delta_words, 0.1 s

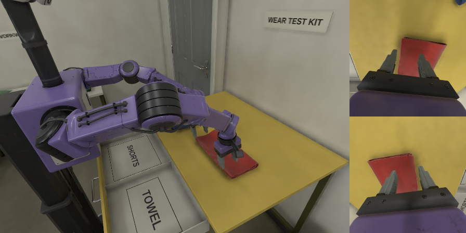R 182 583 547, 13 99 5, -90 14 -40, 56. L 89 584 756, 12 99 6, 91 -14 40, 56. Base. Camera 1502, -4 53 85, 100 8 0

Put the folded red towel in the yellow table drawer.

R right 3 down 3 away 1 tipaway 0 L right 3 down 3 away 2 tipaway 0 B511500498
